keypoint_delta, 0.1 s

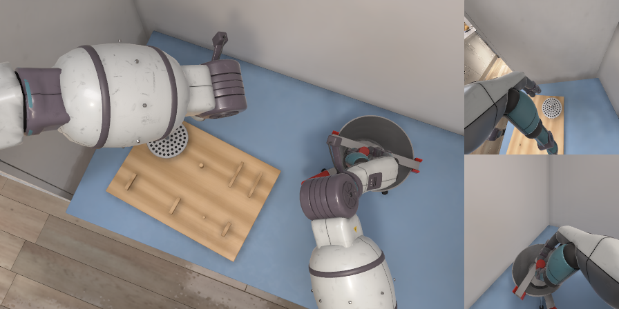R 300 941 260, 3 83 56, 100 2 -9, 5, tips 21 41 152, 29 77 155, 9 56 79. L -99 867 346, 17 97 19, 98 -18 2, 119, tips 21 14 152, 30 -130 154, 6 -130 154. Base. Camera 1156, 0 96 27, 100 0 0

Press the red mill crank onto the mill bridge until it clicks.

R532497517524500500514500495t509530488i500469486m500500500 L500500500 B500500500
